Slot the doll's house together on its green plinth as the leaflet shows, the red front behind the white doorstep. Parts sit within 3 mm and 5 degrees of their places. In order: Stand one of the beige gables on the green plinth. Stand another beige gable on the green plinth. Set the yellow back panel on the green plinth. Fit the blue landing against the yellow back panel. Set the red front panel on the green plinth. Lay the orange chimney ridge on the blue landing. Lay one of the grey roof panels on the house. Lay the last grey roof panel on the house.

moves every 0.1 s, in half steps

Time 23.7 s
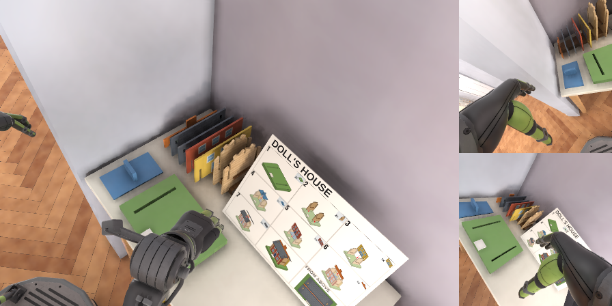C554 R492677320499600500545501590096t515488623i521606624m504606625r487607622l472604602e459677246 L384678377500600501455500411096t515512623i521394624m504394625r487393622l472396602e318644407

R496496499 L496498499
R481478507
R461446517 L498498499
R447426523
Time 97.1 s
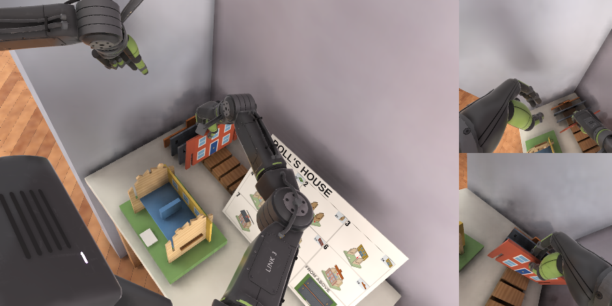C554 R500708418503600501437501578001t515538624i524554625m507556625r491540559l479540554e538658328 L461635405539591514562485423018t515470624i524437626m506437625r490459566l479461560e383597363

Rt502511496m499494497r500501498l500501498
hold
hold
R490454478502484501500r499501499l500501499e516478496
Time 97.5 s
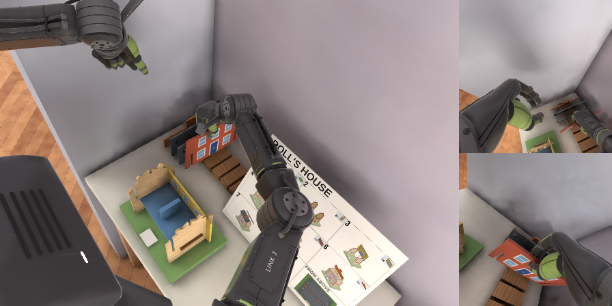C554 R500708418503600501436501577001t515538624i524554625m506555625r491541557l479541552e538658328 L461635405539591514562485423018t515470624i524437626m506437625r490459566l479461560e383597363

R479412458504470501500
R478396449504466501500
R477400447504464501500r500501499
R473408444504464501500
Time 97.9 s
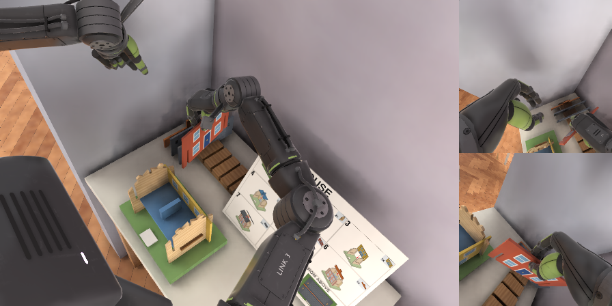C554 R494686407501600506418498558001t515538624i524554625m506555625r490542556l478542551e545651326 L461635405539591514562485423018t515470624i524437626m506437625r490459566l479461560e383597363

R469420436502462501500
R463436424502458501500e517478491
R460452412501456502500
R456462405503454503500
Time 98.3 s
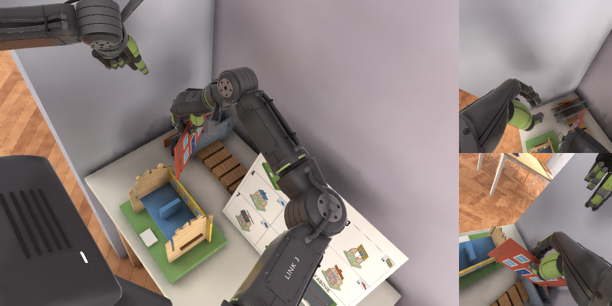C554 R486674391498600508404496529001t515538624i524554625m506555625r490542556l478542551e549647323 L461635405539591514562485423018t515470624i524437626m506437625r490459566l479461560e383597363

R453468400503452503500
R453472400504452501500
R453474400504452501500e502498499
R451472399501452502500e500498500
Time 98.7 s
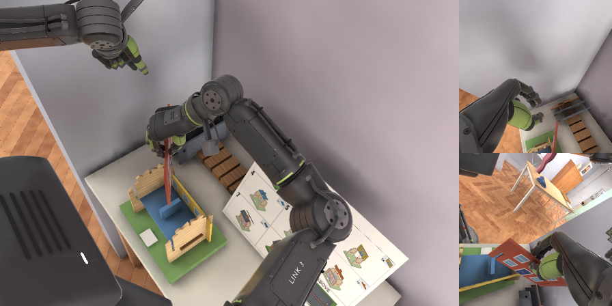C554 R475668370494599510400494493001t515538624i524554625m506555625r490542556l478542551e552648321 L461635405539591514562485423018t515470624i524437626m506437625r490459566l479461560e383597363

R455474401501452502500e492502506
R464486407504452501500e489508507
R476502415504452501500e493514504
R493526433501456502500e499526498
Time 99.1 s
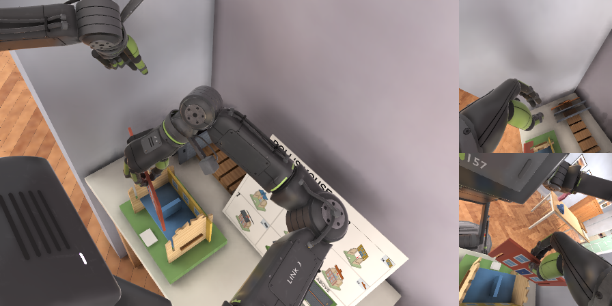C554 R468667351489599510409494459001t515538624i524554625m506555625r490542556l478542551e550649322 L460635405539591514562485423018t515470624i524437626m506437625r490459566l479461560e383597363

R508544452501462502500
R513546471502474501500
R509534484500486500500
R504516493
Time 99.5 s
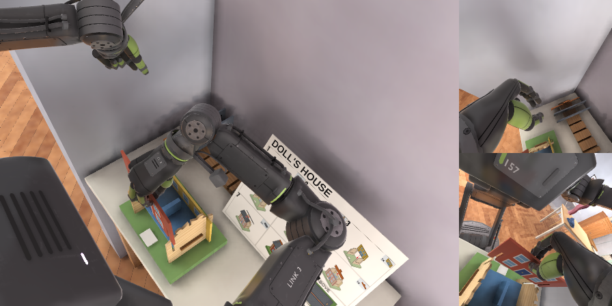C554 R470676346487599508417494444001t515538624i524554625m506555625r490542556l478542551e551656320 L461635405539591514562485423018t515470624i524437626m506437625r490459566l479461560e383597363

R501504496
hold
hold
hold
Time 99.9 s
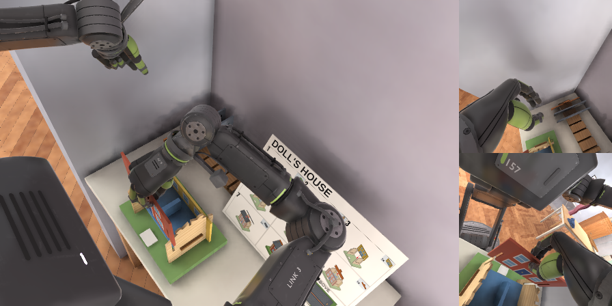C554 R470676346487599508417494444001t515538624i524554625m506555625r490542556l478542551e552656320 L461635405539591514562485423018t515470624i524437626m506437625r490459566l479461560e383597363

R501502498501498502500
R500506500503496503500
R500508500503498503500
R498510499503498503500
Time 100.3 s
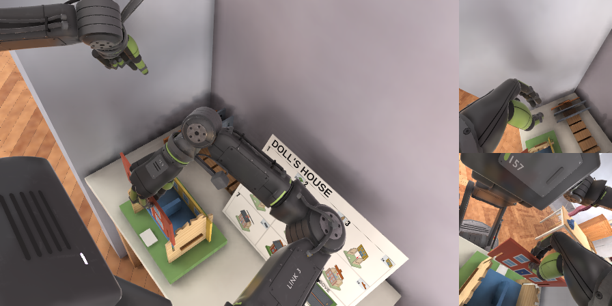C554 R470678346485598509418493443001t515538624i524554625m506555625r490542556l478542551e552658319 L461635405539591514562485423018t515470624i524437626m506437625r490459566l479461560e383597363

R499516498504498501500
R501520498
R501520498
R501520498
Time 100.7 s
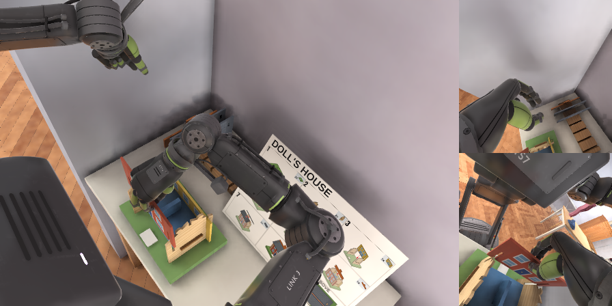C554 R469683346484598511419493442001t515538624i524554625m506555625r490542556l478542551e552660318 L461635405539591514562485423018t515470624i524437626m506437625r490459566l479461560e383597363

R501512498
hold
hold
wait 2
R501506496499498502500
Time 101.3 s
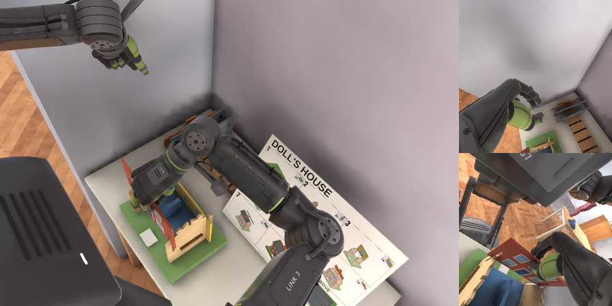C554 R470684346484598511419493442001t515538624i524554625m506555625r490542556l478542551e552661318 L461635405539591514562485423018t515470624i524437626m506437625r490459566l479461560e383597363

R502516499499498504500
R502530499
R502540499
R501534498500500500500
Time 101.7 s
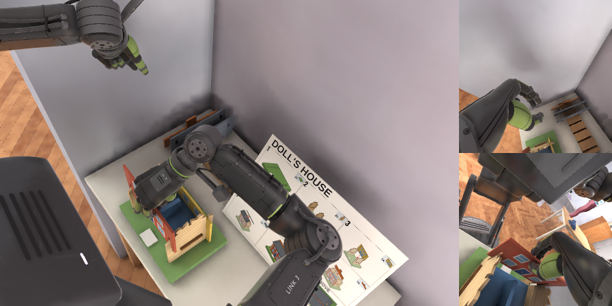C554 R470692346483598510419492441001t515538624i524554625m506555625r490542556l478542551e552666316 L461635405539591514562485423018t515470624i524437626m506437625r490459566l479461560e383597363

R501522498
hold
hold
hold
hold
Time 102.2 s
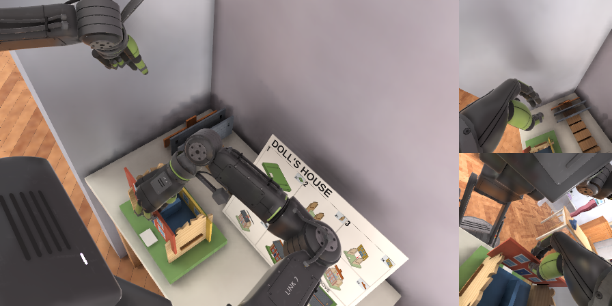C554 R470694347483598509420492441001t515538624i524554625m506555625r490542556l478542551e552667315 L461635405539591514562485423018t515470624i524437626m506437625r490459566l479461560e383597363

hold
R501504496
R503510497500498500500
R504508499
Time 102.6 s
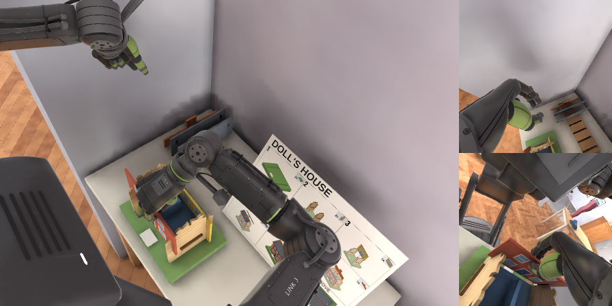C554 R470695346483598509420492441001t515538624i524554625m506555625r490542556l478542551e552668315 L461635405539591514562485423018t515470624i524437626m506437625r490459566l479461560e383597363

R506504502
R504504501
R501508498
R499512498
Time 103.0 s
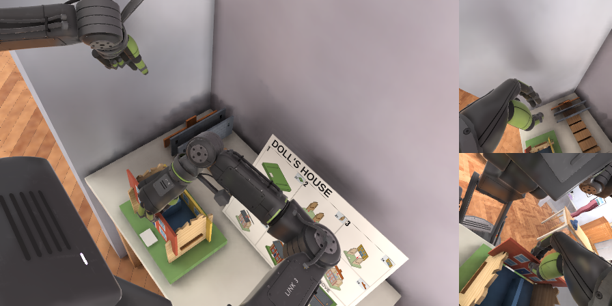C554 R471697347483598509420492441001t515538624i524554625m506555625r490542556l478542551e552669314 L461635405539591514562485423018t515470624i524437626m506437625r490459566l479461560e383597363

R499512496
R499506496t502511497i498493498m500494497r500501499
hold
hold
